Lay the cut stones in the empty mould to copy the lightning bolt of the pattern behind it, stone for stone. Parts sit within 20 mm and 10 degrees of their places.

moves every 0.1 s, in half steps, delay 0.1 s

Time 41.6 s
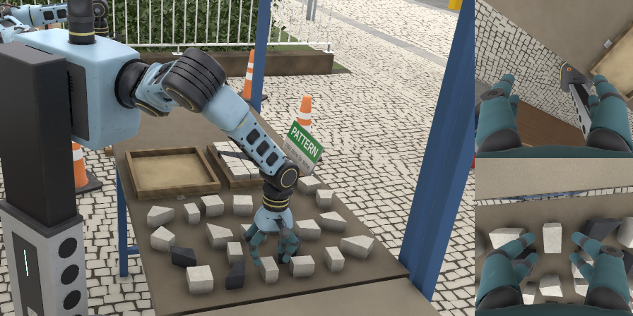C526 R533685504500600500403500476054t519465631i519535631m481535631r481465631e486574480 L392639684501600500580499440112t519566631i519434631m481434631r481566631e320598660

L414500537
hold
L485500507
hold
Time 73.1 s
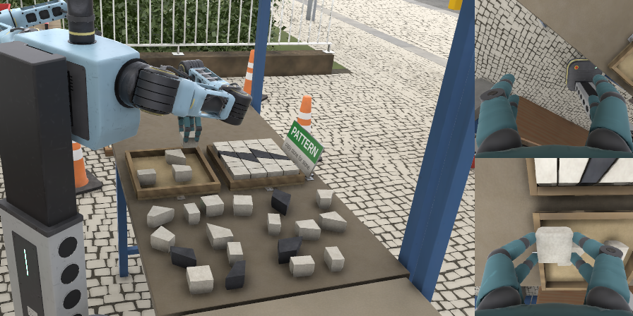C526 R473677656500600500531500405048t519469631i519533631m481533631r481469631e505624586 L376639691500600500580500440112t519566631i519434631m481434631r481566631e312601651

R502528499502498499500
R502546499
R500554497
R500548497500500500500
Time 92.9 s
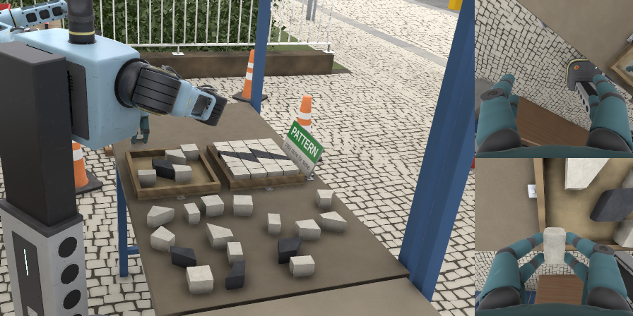C526 R432680646500600500532500405027t519480630i519523631m481522631r481479631e489630595 L376639691500600500580500440112t519566631i519434631m481434631r481566631e312601651

R503556497
R502548496
R500534497
R500516497
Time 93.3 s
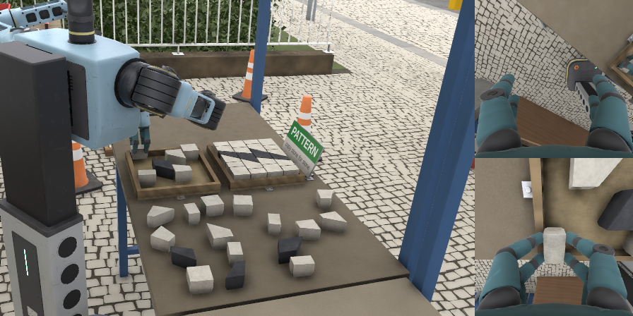C526 R432689646500600500533500406027t519480630i519523631m481522631r481479631e488632593 L376639691500600500580500440112t519566631i519434631m481434631r481566631e312601651

hold
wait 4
R502498496
R503496495
hold
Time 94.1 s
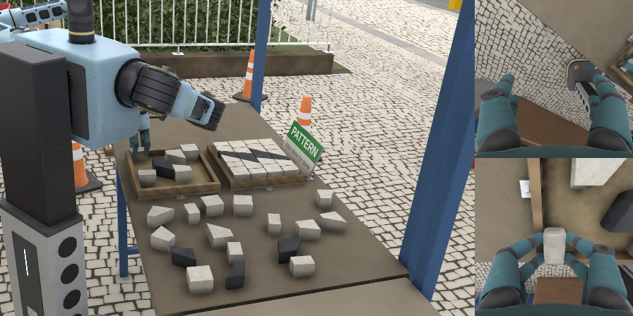C526 R432690646500600500533500406027t519480630i519523631m481522631r481479631e488633593 L376639691500600500580500440112t519566631i519434631m481434631r481566631e312601651

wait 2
Rt500510497i500482494m500483494r500517494
R500500497500498500500t500504499i500494498m500494498r500506498
Rt500499500i500501500m500501500r500499500
R499494496t500497500i500503500m500503500r500497500
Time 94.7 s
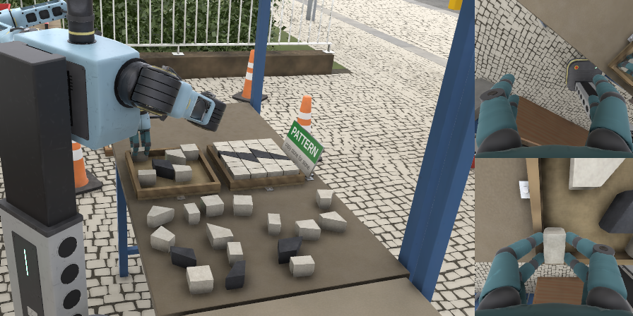C526 R433690646500600500534500406028t519479630i519524631m481523631r481478631e488633593 L376639691500600500580500440112t519566631i519434631m481434631r481566631e312601651

R499468496t500495500i500505500m500505500r500495500
R508444494502502499500t500483500i500516500m500516500r500483500
R552450481502518499500t500485500i500513500m500514500r500486500
R599472462500534500500t500490500m500509500
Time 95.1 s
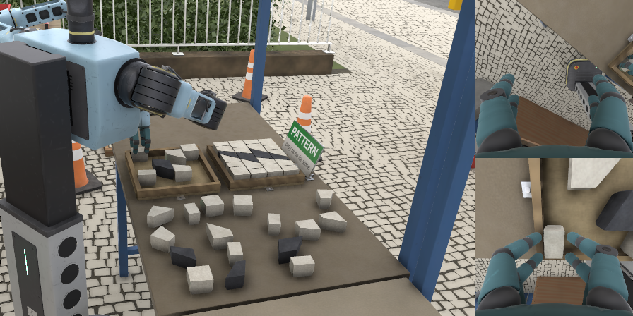C526 R433684645500600500533500406049t519467631i519533632m481532631r481468631e491631593 L376639691500600500580500440112t519566631i519434631m481434631r481566631e312601651

R633490447498546501500
R648498437498550501500i500501500m500501500e596510402
R647500430500550500500
R643502425499550498500
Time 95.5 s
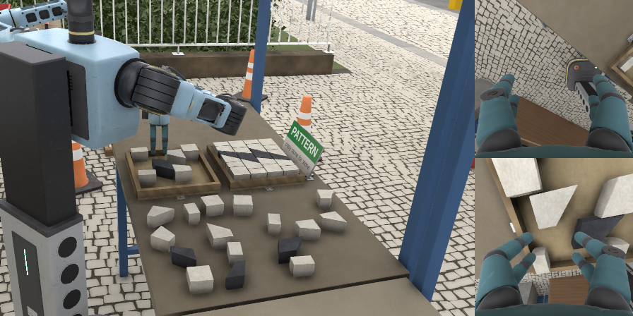C526 R453682639500600501511501401060t519462631i519538631m481538631r481462631e505631582 L376639691500600500580500440112t519566631i519434631m481434631r481566631e312601651

R638500419499550498500
R635500412497550500500
R630500403497550500500
R625502397497550500500
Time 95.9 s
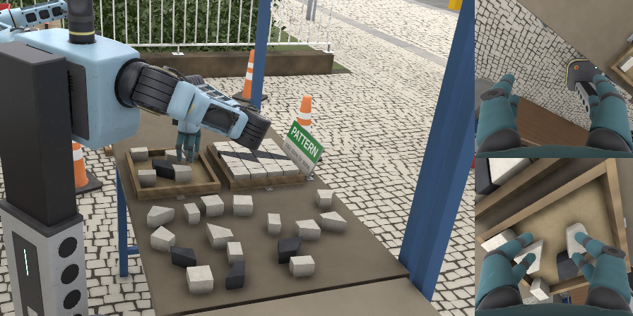C526 R477681627500600501481501402060t519462631i519538631m481538631r481462631e519630561 L376639691500600500580499440112t519566631i519434631m481434631r481566631e312601651

R617502387499550498500
R609502381499550498500
R600500373499550498500
R590500368499550498500
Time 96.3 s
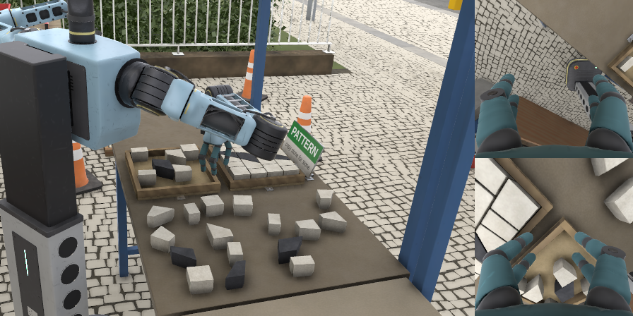C526 R501682606500600501449501414060t519462631i519538631m481538631r481462631e526622530 L376639691500600500580500440112t519566631i519434631m481434631r481566631e312601651

R578500360498550501500
R566500354498550501500
R555498350497550500500
R544498346499548498500
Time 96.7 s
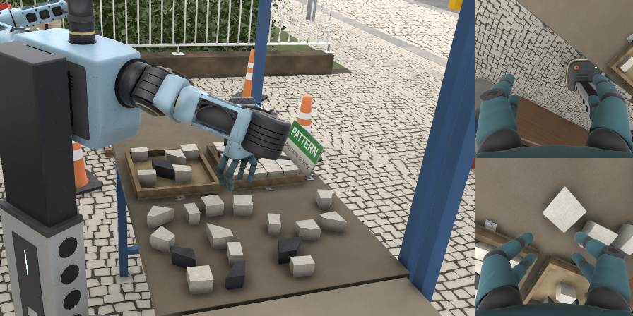C526 R515682582500600501426500433060t519462631i519538631m481538631r481462631e521606505 L376639691500600500580500440112t519566631i519434631m481434631r481566631e312601651

R532498344499548498500e421382405
R520498343498550501500e409388415
R509498342498550501500
R501498341498550501500
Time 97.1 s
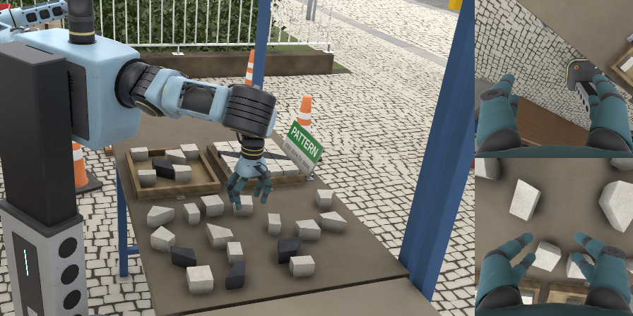C526 R521682559500600501411501454060t519462631i519538631m481538631r481462631e511590492 L376639691500600500580500440112t519566631i519434631m481434631r481566631e312601651

R492500340497550500500
R485500341497550500500
R475504341499548498500e402438482
R469510344500548500500e412454487
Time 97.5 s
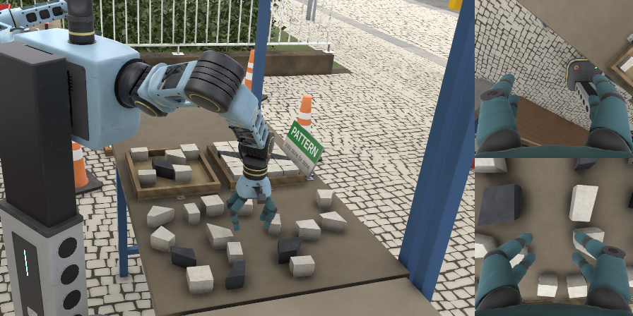C526 R521682528500600501401500487060t519462631i519538631m481538631r481462631e489571483 L376639691500600500580500440112t519566631i519434631m481434631r481566631e312601652

R463520346500548500500e426470489
R462526354498546501500e451478497
R471520396498534501500e474486500
hold
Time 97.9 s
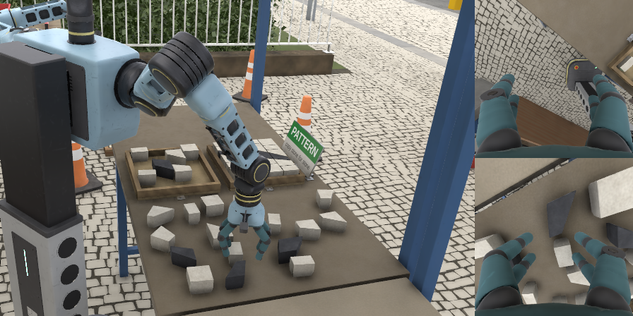C526 R516686502500600501401500515060t519462631i519538631m481538631r481462631e478567481 L376639691500600500580500440112t519566631i519434631m481434631r481566631e312601652

hold
R499502498
hold
R500504500t500506500i500494500m500494500r500506500
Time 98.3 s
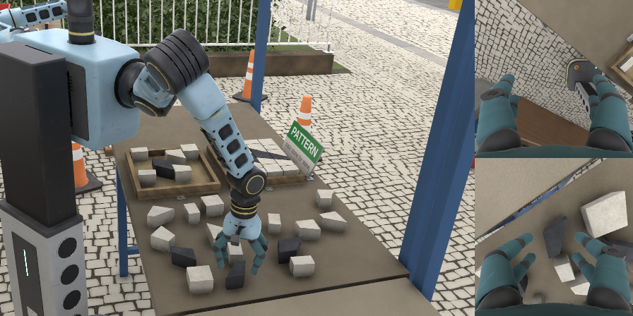C526 R515687498500600501402500520060t519462631i519538631m481538631r481462631e478566482 L376639691500600500580500440112t519566631i519434631m481434631r481566631e312601652

R500518500t500512500i500488500m500488500r500512500
R500534503t500512500i500488500m500488500r500512500
R500532503498500501500t500512500i500488500m500488500r500512500
R501518502t500512500i500487500m500488500r500512500
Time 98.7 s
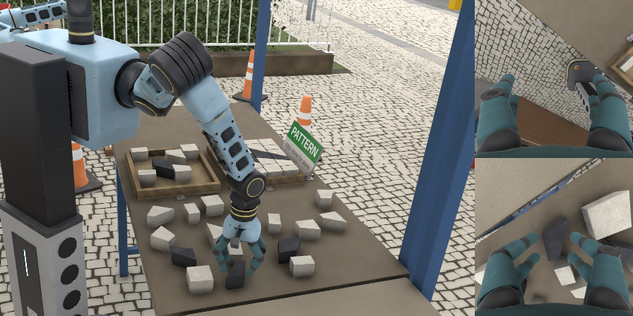C526 R515690498500600501402500520039t519473631i519528632m481527631r481472631e482569481 L376639691500600500580500440112t519566631i519434631m481434631r481566631e312601652

Rt500501500i500498499m500498499r500501500
Rt500504498i500490496m500493497r500507497
Rt500509496i500480492m500486494r500513494
Rt500514495i500477491m500482492r500518492
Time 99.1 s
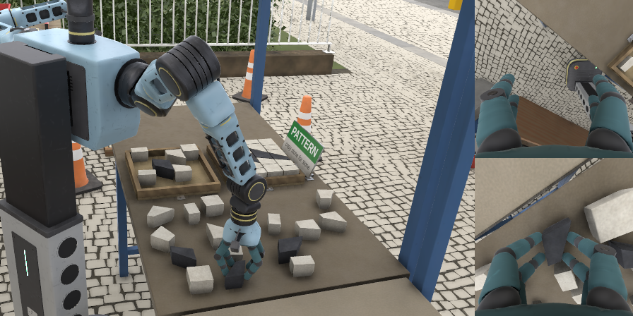C526 R515692498499600500402499520032t519476631i519524631m481519630r481480630e483569482 L376639691500600500580500440112t519566631i519434631m481434631r481566631e312601652

Ri500478492m500485494r500515494
R500498500m500486495r500514495
R500486500
R500472500
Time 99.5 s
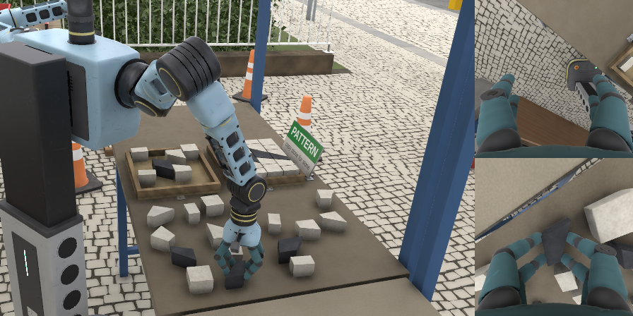C526 R515691498499600500402499520030t519477630i519524631m481517629r481482629e483569482 L376639691500600500580500440112t519566631i519434631m481434631r481566631e312601652

R498450501
R496434501
R498424507e488424551
R513442547500488500500e537426570
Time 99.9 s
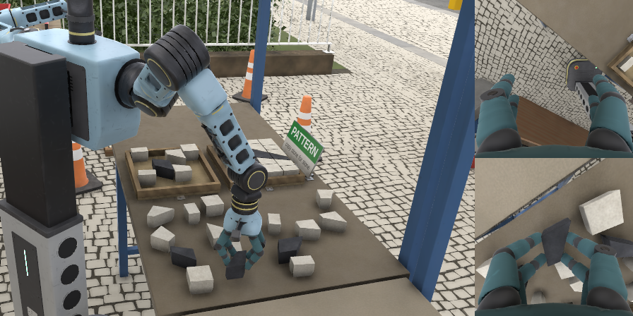C526 R515681498500600500402500520030t519477630i519524631m481517629r481482629e477561484 L376639691500600500580500440112t519566631i519434631m481434631r481566631e312601652

R531468597500474500500
R540490636500464500500
R537498648502462499500
R530500652502460499500
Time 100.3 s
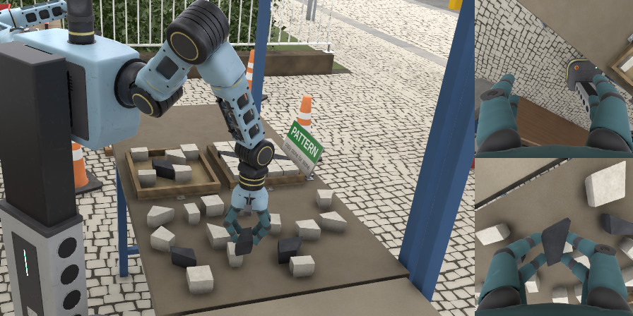C526 R520677518499600499400499502030t519477630i519524631m481517629r481482629e490556495 L376639691500600500580500440112t519566631i519434631m481434631r481566631e312601652

R523500653503460500500e578546513
R515500656503460500500e579562507
R508500657503460497500e583580509
R498498657503460497500
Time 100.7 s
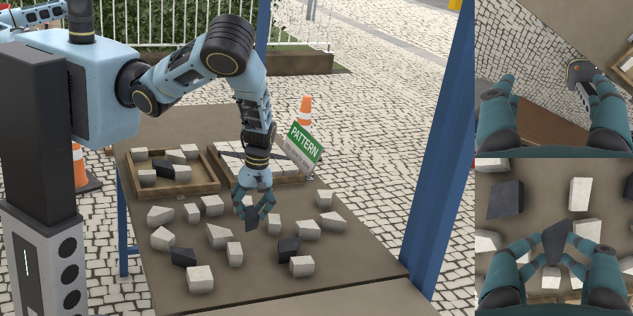C526 R522677541499600499402499481030t519477630i519524631m481517629r481482629e500562498 L376639691500600500580500440112t519566631i519434631m481434631r481566631e312601652

R488498655503460497500
R476498650504462499500
R465498643504464499500
R453498635504464499500e536770540
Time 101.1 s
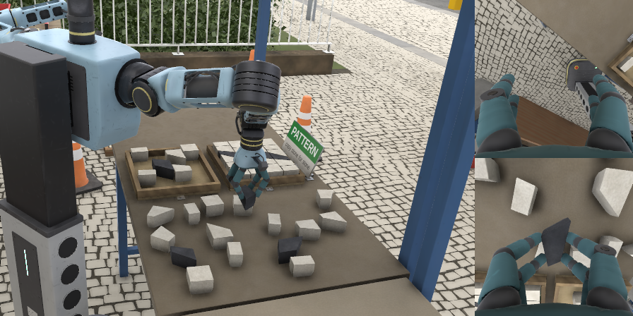C526 R518677571499600499411499455030t519477630i519524631m481517629r481482629e519592502 L376639691500600500580500440112t519566631i519434631m481434631r481566631e312601651

R441498632503464500500e512770584
R422498632502462499500
R405496630502460499500
R391494622502458499500e501588652
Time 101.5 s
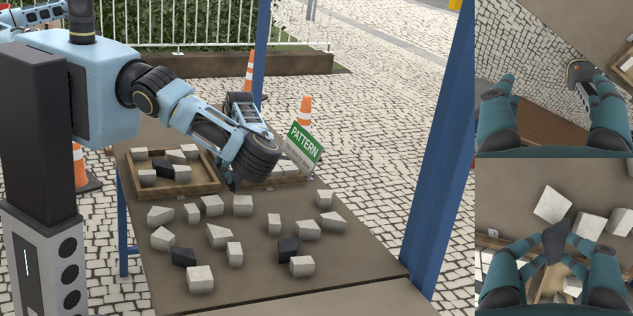C526 R505678593499600499423499436030t519477630i519524631m481517629r481482629e519633519 L376639691500600500580500440112t519566631i519434631m481434631r481566631e312601651

R383494610502460499500e510534647
R376496595502460499500e512500643
R370498584502460499500e505488641
R364498574503460500500e495476642
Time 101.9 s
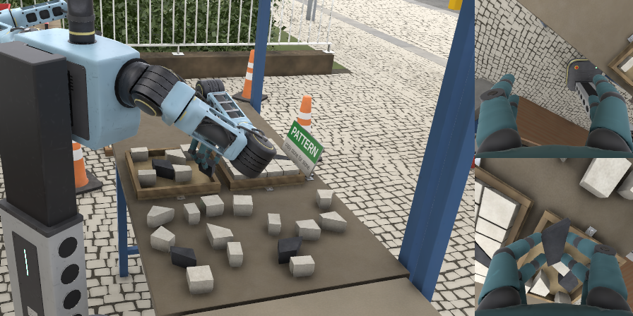C526 R487677610500600499438499422030t519477630i519524631m481517629r481482629e519637539 L376639691500600500580500440112t519566631i519434631m481434631r481566631e312601651

R360498567501460502500e480478639
R357498556501460502500e466478635
R355500550501460502500e447488627
R351500543501460502500e435486622
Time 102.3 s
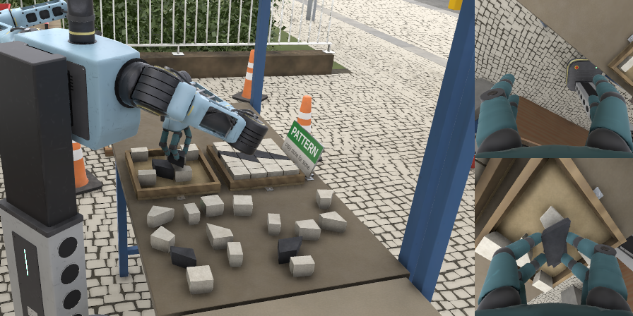C526 R459677622501600499462500408030t519477630i519524631m481517629r481482629e513634570 L376639691500600500580500440112t519566631i519434631m481434631r481566631e312601651

R352502537501460502500e424482615
R385502525501470502500e437484584
R435500512e463490543
R477500501501494504500
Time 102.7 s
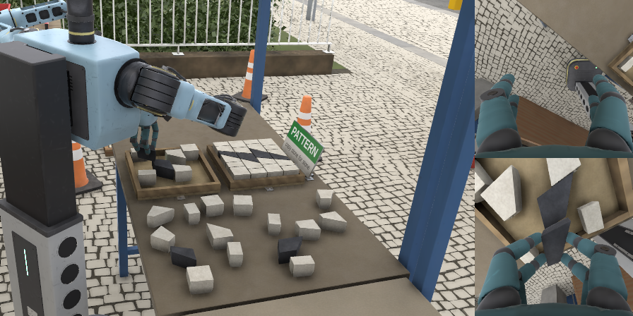C526 R438678627502600500480500402030t519477630i519524631m481517629r481482629e501631586 L375639691500600500580500440112t519566631i519434631m481434631r481566631e312601651

hold
hold
R505514496500498500500
R505530496500496500500
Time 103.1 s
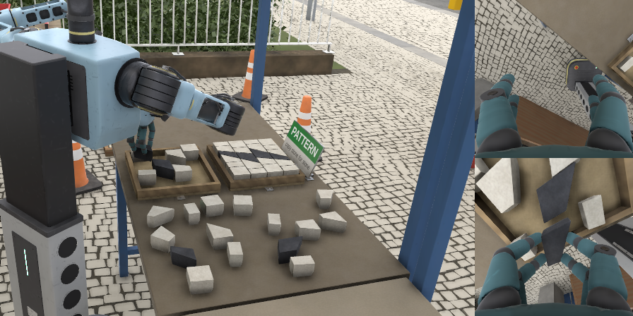C526 R438678627500600500481500402030t519477630i519524631m481517629r481482629e501632585 L376639691500600500580500440112t519566631i519434631m481434631r481566631e312601651

R505548496
R505556496
R503546497
R502532496
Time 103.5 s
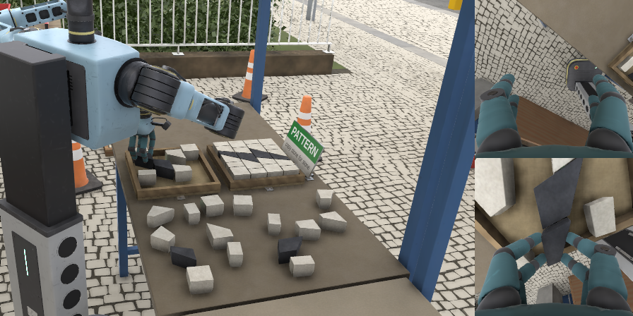C526 R438687627500600499482499402030t519477630i519524631m481517629r481482629e501634583 L376639691500600500580500440112t519566631i519434631m481434631r481566631e312601651

R500514497
hold
R500500497
hold
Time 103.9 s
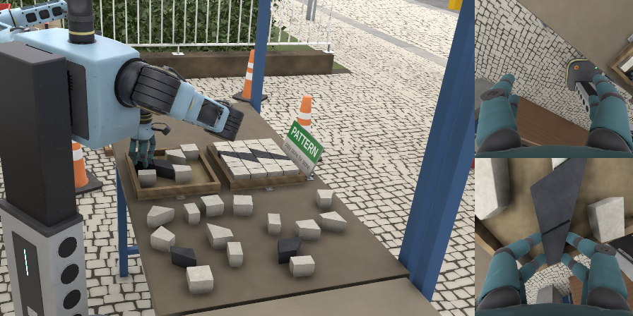C526 R438690627500600500482500402030t519477630i519524631m481517629r481482629e501635583 L376639691500600500580500440112t519566631i519434631m481434631r481566631e312601651

hold
R500498497502498499500t500507498i500489497m500493498r500507498
Rt500499500i500499500m500499500r500499500
Rt500498500i500502500m500502500r500498500
R500498497500498500500t500496500i500504500m500504500r500496500
Rt500490500i500510500m500514501r500488501
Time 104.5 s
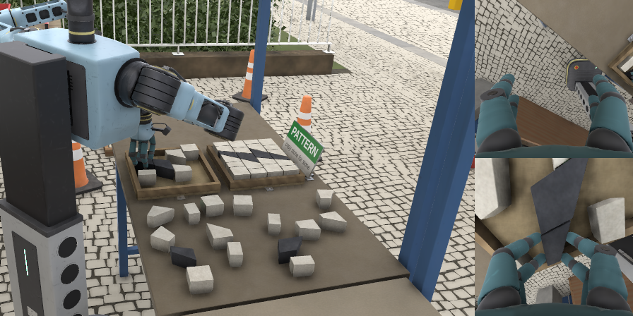C526 R438689627500600500483500401035t519474630i519526631m481519630r481479629e501635583 L376639691500600500580500440112t519566631i519434631m481434631r481566631e312601651

R500494497t500477500i500522500m500526501r500475501
R500470497t500482500i500518500m500523501r500478501
R508446494
R543452470500498500500t500498500m500507500r500493500
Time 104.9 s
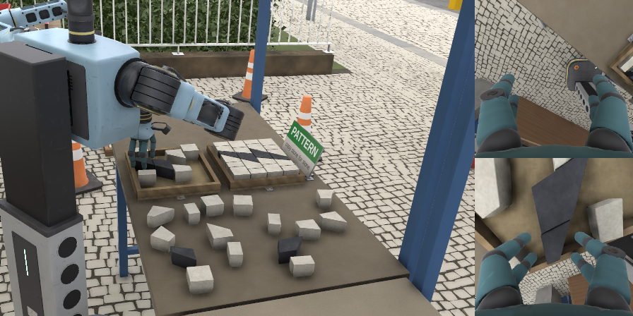C526 R438688627500600500484500401070t519456631i519542631m481539631r481460631e501634583 L376639691500600500580500440112t519566631i519434631m481434631r481566631e312601651

R584474441500496500500i500502500
R615492420500492500500m500502500
R627498412500490500500
R631498410499490498500
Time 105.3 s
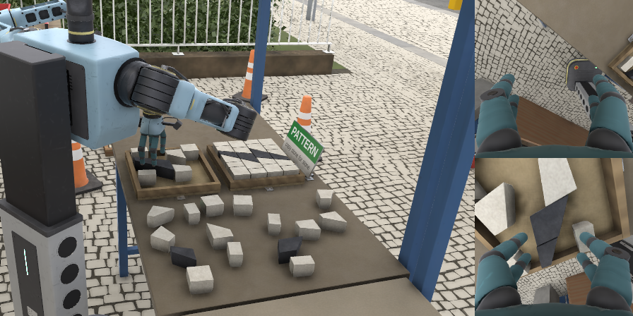C526 R453682618500600501487501401076t519454631i519546631m481546631r481454631e516630568 L376639691500600500580500440112t519566631i519434631m481434631r481566631e312601651

R629500411497490500500
R626500411497490500500
R626500411499488498500
R628500410499488498500
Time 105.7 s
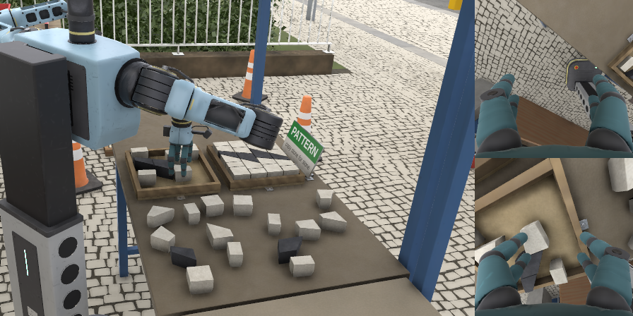C526 R473682605500600500492500400076t519454631i519546631m481546631r481454631e525624549 L376639691500600500580500440112t519566631i519434631m481434631r481566631e312601651

R629502411499488498500
R629506411499490498500
R629512411499490498500
R627520412499490498500
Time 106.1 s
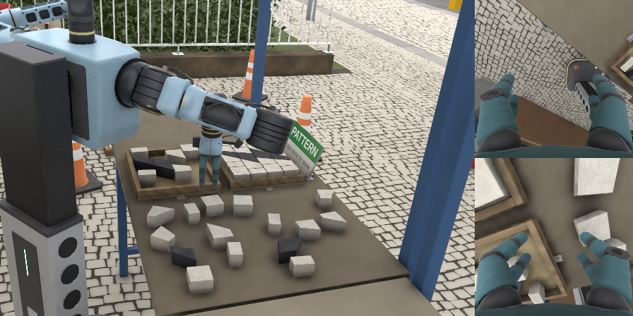C526 R499683589500600500500500400076t519454631i519546631m481546631r481454631e525611516 L376639691500600500580500440112t519566631i519434631m481434631r481566631e312601651

R619526417499490498500
R584520441
R544510469
hold
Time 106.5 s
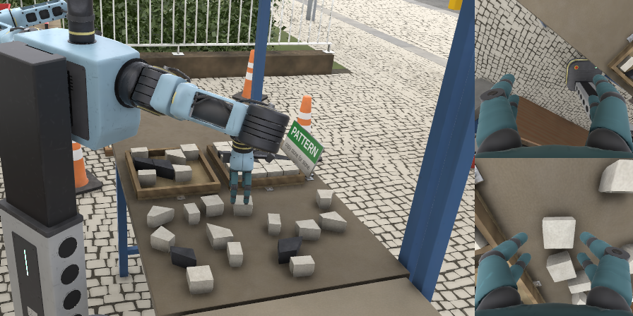C526 R517686577500600500505500400076t519454631i519546631m481546631r481454631e521605505 L376639691500600500580500440112t519566631i519434631m481434631r481566631e312601651

hold
hold
hold
hold
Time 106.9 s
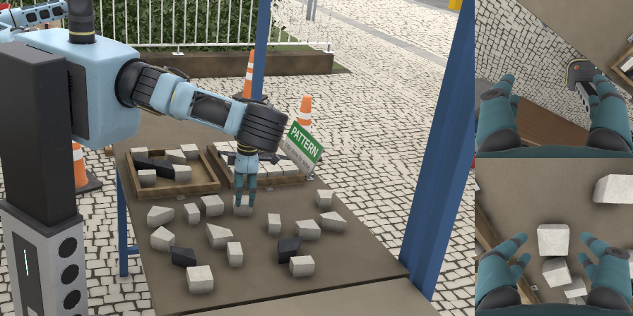C526 R518686577500600500505500400076t519454631i519546631m481546631r481454631e521605505 L376639691500600500580500440112t519566631i519434631m481434631r481566631e312601651

R497500500
hold
R497500500
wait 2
R499518498t500513500i500488500m500488500r500512500
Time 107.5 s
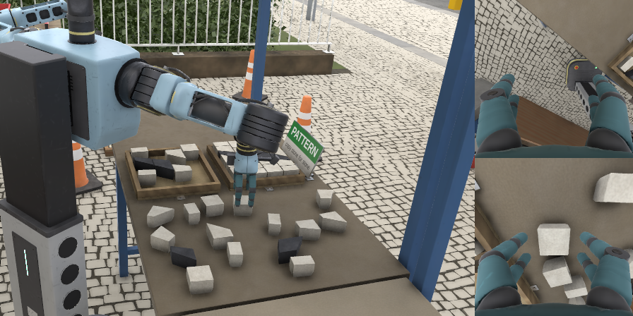C526 R518687577500600500505500400076t519454631i519546631m481546631r481454631e521606505 L376639691500600500580500440112t519566631i519434631m481434631r481566631e312601651

R499534498
R499532498t500512500i500488500m500488500r500512500
Rt500505500i500488500m500488500r500512500
Rt500505500i500495500m500495500r500505500
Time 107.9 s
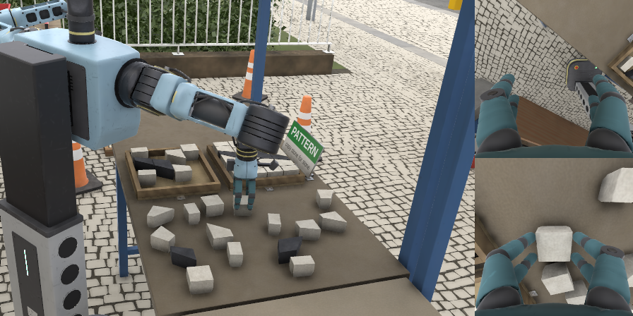C526 R518691577500600500505500400051t519467631i519534631m481534631r481467631e522607506 L376639691500600500580500440112t519566631i519434631m481434631r481566631e312601651

Rt500501500i500499500m500499500r500501500
Rt500507499i500491498m500491498r500509498
R499500498t500513498i500481496m500481496r500519496
R499488498t500517496i500475493m500475493r500525493
R497472500t500516496m500476494r500524494
R489444509
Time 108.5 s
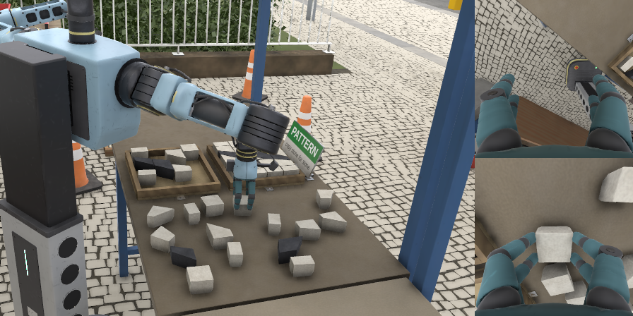C526 R518691577500600500505500400048t519469631i519533631m481533631r481469631e521607506 L376639691500600500580500440112t519566631i519434631m481434631r481566631e312601651

R472424526501498502500m500476494r500523494
R444428557501496502500
R415446586500492500500
R398470606500488500500e544544622
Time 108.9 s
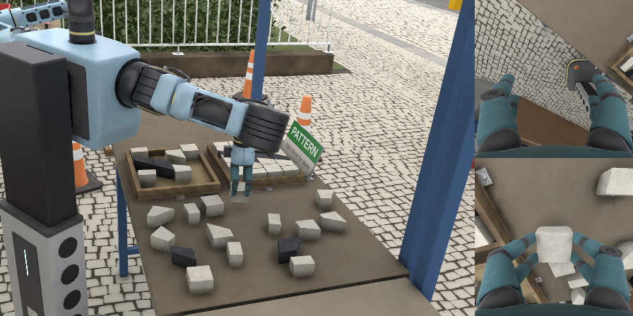C526 R512679583500600500506500400048t519469631i519533631m481533631r481469631e524608512 L376639691500600500580500440112t519566631i519434631m481434631r481566631e312601651

R392486611500488500500e536550644
R390494612500488500500e524548654
R389496610500488500500e505548662
R389496610503486500500e486544662
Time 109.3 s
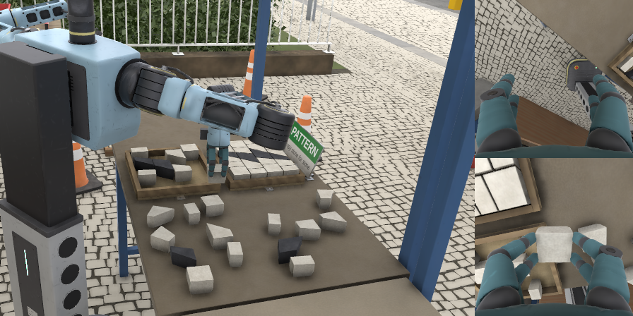C526 R495677600500600499513499401048t519469631i519533631m481533631r481469631e528615531 L376639691500600500580500440112t519566631i519434631m481434631r481566631e312601652

R386496610503486500500e471536659
R387498612503488500500e456530654
R389498610503488500500e439518652
R390498612501488502500
